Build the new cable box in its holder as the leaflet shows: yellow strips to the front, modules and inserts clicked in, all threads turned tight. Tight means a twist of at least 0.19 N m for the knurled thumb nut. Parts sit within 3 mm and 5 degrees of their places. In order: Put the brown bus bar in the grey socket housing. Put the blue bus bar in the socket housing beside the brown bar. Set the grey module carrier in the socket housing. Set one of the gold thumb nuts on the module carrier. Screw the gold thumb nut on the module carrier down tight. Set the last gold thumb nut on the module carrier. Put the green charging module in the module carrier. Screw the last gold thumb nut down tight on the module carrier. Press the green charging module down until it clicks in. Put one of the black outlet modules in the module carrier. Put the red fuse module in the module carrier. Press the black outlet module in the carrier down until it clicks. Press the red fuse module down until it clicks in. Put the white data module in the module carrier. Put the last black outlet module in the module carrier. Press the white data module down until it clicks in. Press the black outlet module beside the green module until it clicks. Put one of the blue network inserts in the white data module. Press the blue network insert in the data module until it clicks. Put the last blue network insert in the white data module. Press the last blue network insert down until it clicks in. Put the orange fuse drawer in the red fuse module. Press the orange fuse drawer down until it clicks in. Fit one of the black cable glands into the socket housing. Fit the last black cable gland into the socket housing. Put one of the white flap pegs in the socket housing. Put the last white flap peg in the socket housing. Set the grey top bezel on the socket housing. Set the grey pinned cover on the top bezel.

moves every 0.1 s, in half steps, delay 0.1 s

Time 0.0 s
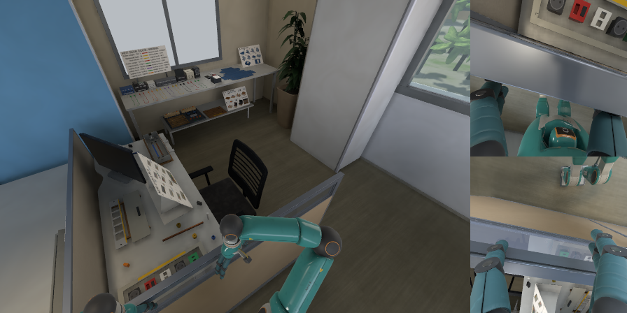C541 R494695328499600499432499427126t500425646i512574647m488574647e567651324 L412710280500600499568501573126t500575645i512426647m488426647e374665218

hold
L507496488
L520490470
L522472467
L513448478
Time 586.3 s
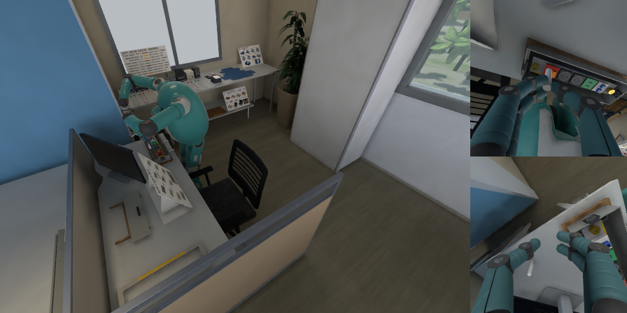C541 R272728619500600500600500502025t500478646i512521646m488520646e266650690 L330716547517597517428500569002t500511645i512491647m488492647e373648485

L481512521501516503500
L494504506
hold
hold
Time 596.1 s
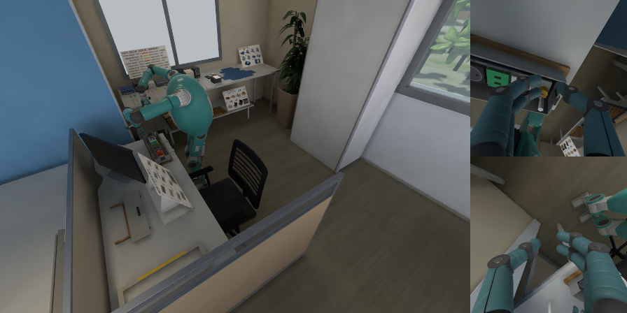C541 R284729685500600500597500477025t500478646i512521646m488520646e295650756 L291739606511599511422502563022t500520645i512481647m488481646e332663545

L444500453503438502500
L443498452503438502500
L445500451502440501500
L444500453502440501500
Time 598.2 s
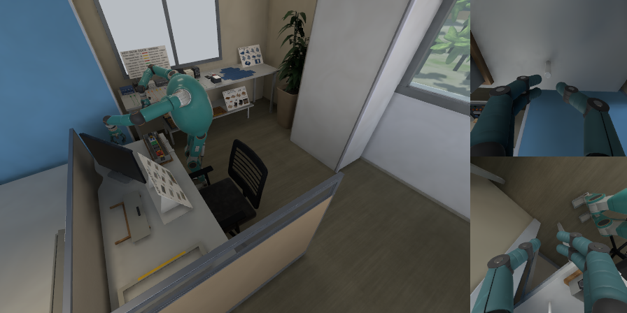C541 R284729684500600500597500477025t500478646i512521646m488520646e295650756 L257738579489598518415500448022t500520645i512481647m488481646e332665545

hold
hold
L498526503
L495550504501500498500
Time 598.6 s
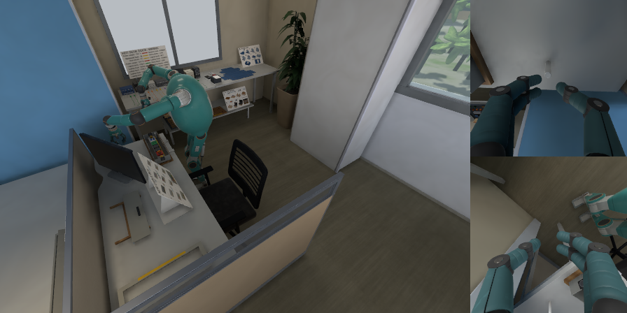C541 R284729684500600500597500477025t500478646i512521646m488520646e295650756 L257739579489598518415500448022t500520645i512481647m488481646e332665545

L496552502
L499538502
L502522501
hold
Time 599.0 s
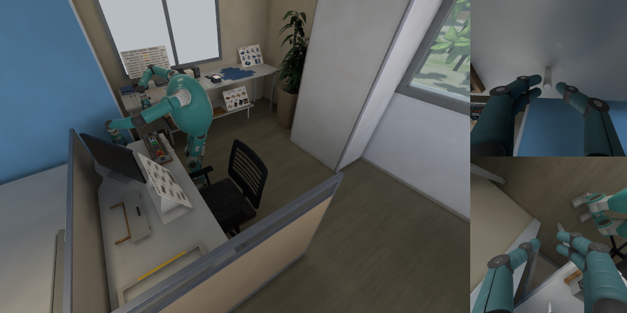C541 R284729684500600500597500477025t500478646i512521646m488520646e295650756 L256749580490598519415502448022t500520645i512481647m488481646e331671548

hold
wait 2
Lt500495500i500505500m500504500
hold
Li500505500m500504500
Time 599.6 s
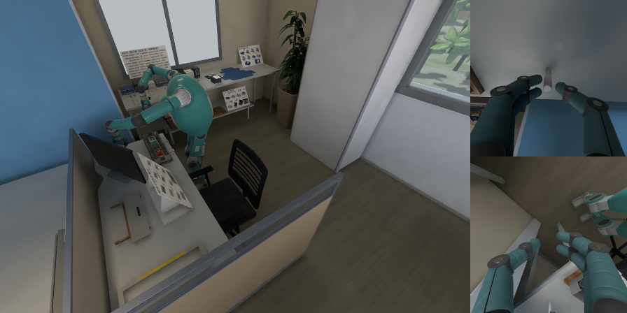C541 R284729684500600500597500477025t500478646i512521646m488520646e295650756 L257749580490598519415501448018t500518645i512483647m488483646e331671548

Lt500495500i500505500m500504500
Li500505500m500504500
Lt500495500i500505500m500504500
Lt500495500i500505500m500504500
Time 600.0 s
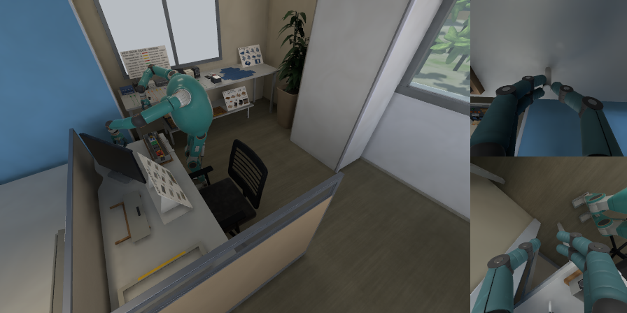C541 R284729684500600500597500477025t500478646i512521646m488520646e295650756 L257749580490598519415501448008t500513645i512489647m488487646e331671548

Lt500501500i500501500m500504500
Lt500498499i500502499m500501500
Lt500495498i500504498m500502499
Lt500491496i500506497m500504498
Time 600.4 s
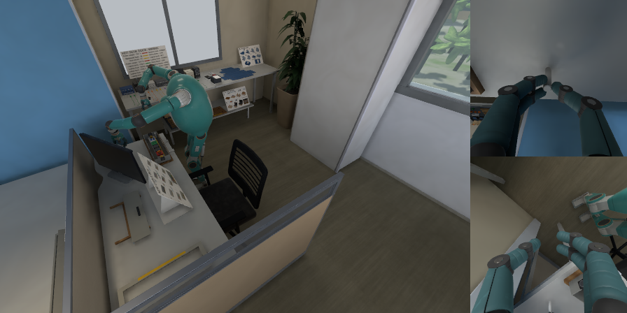C541 R284729684500600500597500477025t500478646i512521646m488520646e295650756 L257749580490598519415501448006t500513646i512490647m488489647e331671548

Lt500493497i500505498m500503498
Lm500504498
Lm500505498
hold
